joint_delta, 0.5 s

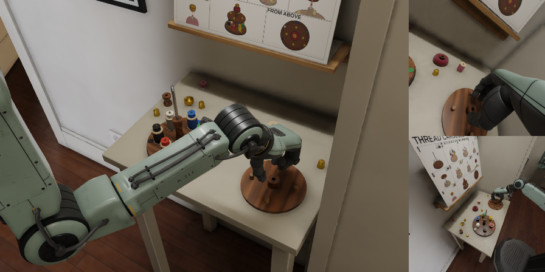R joints 13 -5 105 9 -63 -14, 538 -54 62, 1 1 -100, 100 0 1, 38, tips 19 28 149, 31 85 150, 8 85 150, -13 49 80. Torso joints 787. Camera 41 -454 800, 44 56 -70, 73 -67 -8

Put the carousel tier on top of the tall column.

R509504487501508489499t500501500i500500500m500500500r500500499
